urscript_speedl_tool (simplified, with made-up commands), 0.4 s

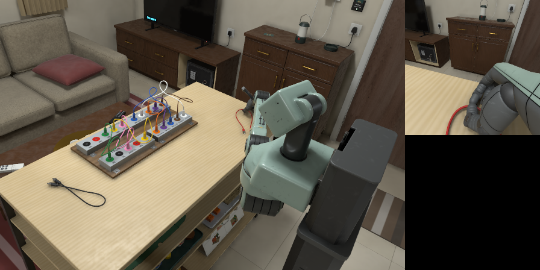R 331 924 1572, -39 86 34, 62 -3 79, 0, tips 23 46 130, 25 62 132, 8 52 90, -14 48 80. Base. Camera 931, 5 58 81, 100 -9 0

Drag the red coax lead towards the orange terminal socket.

speedl(in_tool([0.021, 0.002, -0.034, 0.00, 0.00, 0.00]), a=5)
rq_move(255)
set_thumb([0.000, 0.001, 0.000])
set_index([0.001, -0.003, -0.002])
set_middle([0.000, -0.001, -0.014])
set_ring([0.000, 0.000, -0.015])
set_base([0.000, 0.000, 0.000])
